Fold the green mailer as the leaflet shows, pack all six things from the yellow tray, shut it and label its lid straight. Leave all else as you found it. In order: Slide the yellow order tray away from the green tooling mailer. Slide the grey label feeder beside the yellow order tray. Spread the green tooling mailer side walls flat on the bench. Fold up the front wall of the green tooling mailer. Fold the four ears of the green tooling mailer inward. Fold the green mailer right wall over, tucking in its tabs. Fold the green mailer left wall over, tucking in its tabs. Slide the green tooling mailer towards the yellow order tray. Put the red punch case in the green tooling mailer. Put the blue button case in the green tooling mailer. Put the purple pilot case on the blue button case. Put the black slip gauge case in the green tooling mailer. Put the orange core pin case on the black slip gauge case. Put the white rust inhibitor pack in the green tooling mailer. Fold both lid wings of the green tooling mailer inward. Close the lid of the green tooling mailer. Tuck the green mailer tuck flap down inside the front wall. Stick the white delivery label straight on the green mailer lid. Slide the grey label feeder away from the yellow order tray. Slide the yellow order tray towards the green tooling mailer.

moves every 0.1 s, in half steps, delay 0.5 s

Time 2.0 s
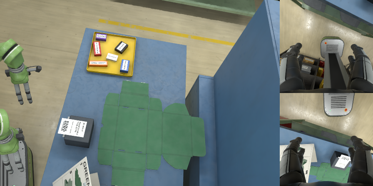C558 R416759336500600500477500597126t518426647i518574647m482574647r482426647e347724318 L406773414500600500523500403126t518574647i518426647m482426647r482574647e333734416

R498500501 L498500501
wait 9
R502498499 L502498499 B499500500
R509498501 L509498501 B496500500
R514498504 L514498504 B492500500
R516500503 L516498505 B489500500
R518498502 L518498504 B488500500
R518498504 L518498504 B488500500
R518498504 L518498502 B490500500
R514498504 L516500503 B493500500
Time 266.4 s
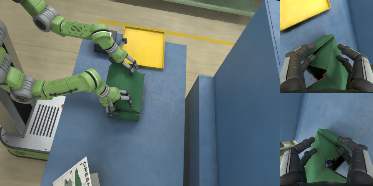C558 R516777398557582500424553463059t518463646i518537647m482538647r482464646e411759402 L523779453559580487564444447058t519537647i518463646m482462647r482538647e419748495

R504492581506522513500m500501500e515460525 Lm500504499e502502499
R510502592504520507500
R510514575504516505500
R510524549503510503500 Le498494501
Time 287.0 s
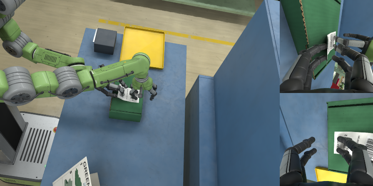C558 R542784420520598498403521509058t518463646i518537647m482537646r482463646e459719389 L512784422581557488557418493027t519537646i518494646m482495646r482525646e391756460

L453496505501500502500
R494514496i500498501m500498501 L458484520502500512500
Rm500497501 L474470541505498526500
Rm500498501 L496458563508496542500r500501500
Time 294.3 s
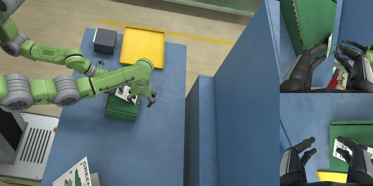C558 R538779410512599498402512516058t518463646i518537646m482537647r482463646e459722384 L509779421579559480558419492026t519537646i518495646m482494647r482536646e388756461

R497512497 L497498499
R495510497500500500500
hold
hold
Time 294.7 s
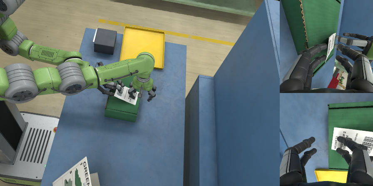C558 R539783418509600498402510516058t518463646i518537646m482537647r482463646e463711389 L508783422579557480557418492026t519537646i518495646m482494647r482536646e386756461

Ri500501501
R497508497
Ri500502501m500502501
hold
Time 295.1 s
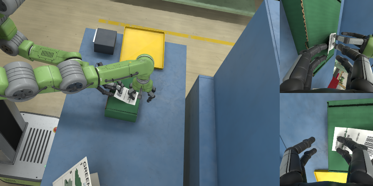C558 R539786419509600499402509516058t518463646i518536646m482537646r482463646e464708389 L508783422579557480557418492026t519537646i518495646m482493647r482536646e386756461

hold
Ri500502501m500502501
R497506497
R496506499499498498500
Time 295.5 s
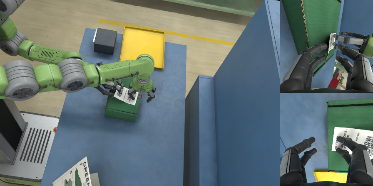C558 R539786419508600499402508516057t518463646i518536646m482536646r482463646e464707390 L508783422579557480557418492026t519537646i518495646m482494647r482536646e386756461

R497506503499494498500
R496506506500492500500i500502501m500502501
R494506508500492500500i500502501m500503501
R493506511499492498500
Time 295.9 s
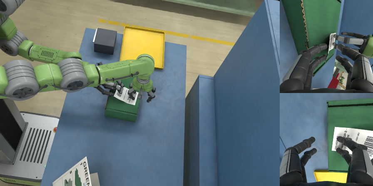C558 R539786419508600499402508516058t518463646i518536646m482536646r482463646e464707390 L508783422579557480557418492026t519537646i518495646m482494647r482536646e386756461

R493506511499492498500
Ri500502501e494520500
R494506502
hold
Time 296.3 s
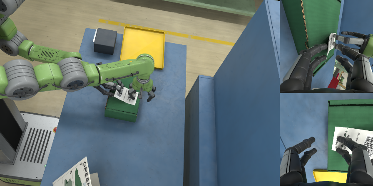C558 R539785419508600499401508513058t518463646i518537647m482536647r482463646e465705390 L508783422579557480557418492026t519537646i518495646m482494647r482536646e386756461

Rm500503500
hold
R496504499i500503500m500503500
R496498499
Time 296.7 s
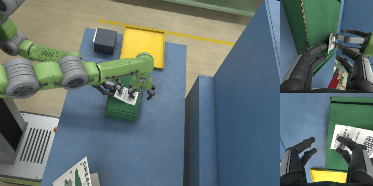C558 R539785421509600499401509508058t518463646i518537647m482536647r482463646e464705391 L508783422579557480557418492026t519537646i518495646m482494647r482536646e386756461

R497492499
R498484488
R495480472499504498500i500499499m500499499 L496498499500498500500
R488486453499508498500m500498499 L493498498500494500500
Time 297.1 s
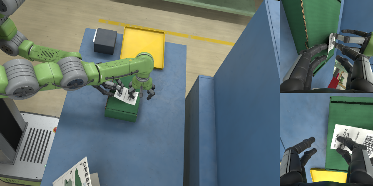C558 R538785421509600499401509508058t518463646i518537647m482537647r482463646e464706391 L508783422579557480557418492026t519537646i518495646m482494647r482536646e386756461

R487490443501510497500i500498500m500498500 L492498496500490500500
R488494445500510500500 L492498496502490499500
R490494457500508500500 L493498498499492498500
R494494475500506500500
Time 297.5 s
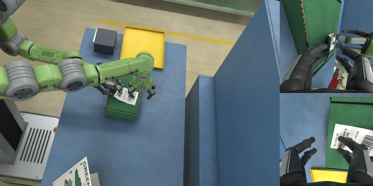C558 R539784421509600499401509508061t518463646i518539647m482539647r482463646e463710390 L508783422579557480557418492026t519537646i518495646m482494647r482536646e386756461

R495498491 L496498499500500500500
hold
hold
hold
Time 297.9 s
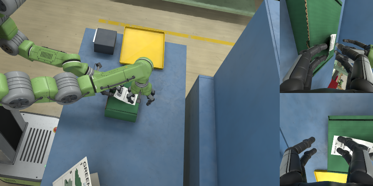C558 R537782411510599499402510514059t518463646i518538647m482538647r482463646e458722384 L507783422580557485557418496026t519537646i518495646m482493647r482536646e386756462

hold
hold
L495498497
hold
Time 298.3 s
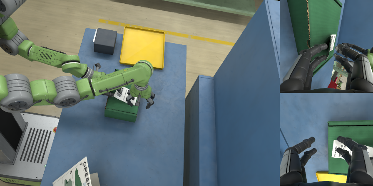C558 R537781408510599499402510517058t518463646i518537647m482537647r482463646e458724382 L507783422581557486557418497026t519537646i518495646m482493647r482536646e386756463

hold
hold
L497498497
L498498494
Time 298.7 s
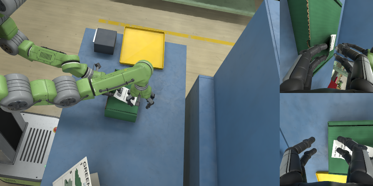C558 R537781408510599499402510517058t518463646i518537647m482537647r482463646e458724382 L507783422581557486557418497026t519537646i518495646m482493647r482536646e386756463

L497500492t500501500r500501500
L497500492r500502500
L497500492
L497498492
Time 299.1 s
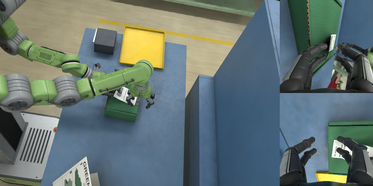C558 R537782408510599499402510517058t518463646i518537647m482537647r482463646e458724382 L506783422581557486557418497026t519537646i518495646m482493647r482536646e386756463

hold
hold
L497498499
hold
